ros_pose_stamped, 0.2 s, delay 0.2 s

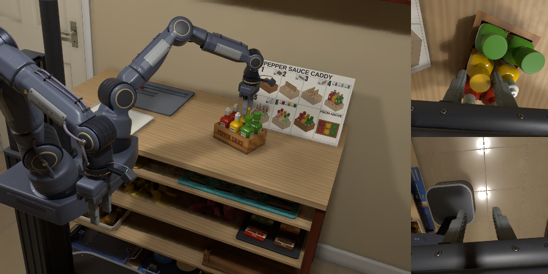R 350 -330 242, 0 0 -100, 0 -100 0, 40. L 441 592 142, 0 0 -100, -8 -100 0, 40. Base. Camera 857 -1023 962, -30 81 -50, 92 38 7
right_pose: {position: {x: 0.3501, y: -0.3302, z: 0.2416}, orientation: {x: -1.000, y: 0.001, z: 0.001, w: 0.000}}
right_gripper: {position: 0.0399}
left_pose: {position: {x: 0.4415, y: 0.5917, z: 0.1415}, orientation: {x: 0.999, y: -0.039, z: -0.001, w: 0.001}}
left_gripper: {position: 0.0403}
base: {forward: 0.0000, left: 0.0000, turn_left: 0.000}

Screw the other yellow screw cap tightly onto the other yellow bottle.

left_pose: {position: {x: 0.4366, y: 0.5962, z: 0.1767}, orientation: {x: 1.000, y: -0.020, z: 0.000, w: -0.002}}
base: {forward: 0.0001, left: 0.0000, turn_left: 0.000}
